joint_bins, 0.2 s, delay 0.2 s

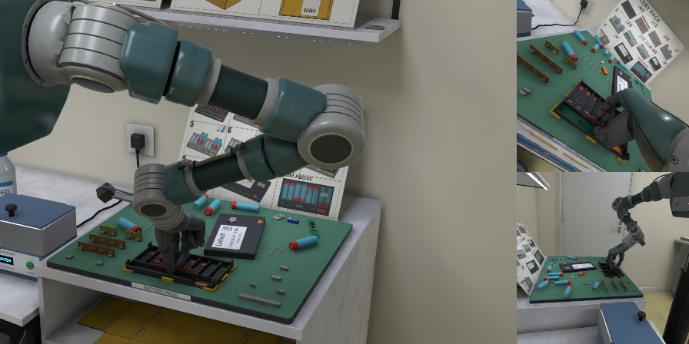R joints 59 58 -125 134 -12 -72 107, 319 -141 37, 6 -1 -100, 99 9 6, 17, tips 15 31 124, 23 63 125, 7 62 125, -10 41 63, -22 40 58. Torso joints 834. Base. Camera -780 -726 677, 88 34 -34, 37 -93 4

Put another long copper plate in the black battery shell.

130 128 131 134 133 123 125 45 128 128 128 128 128 128 128 128 128 128 128 128 128 128 128 128 128 128 128
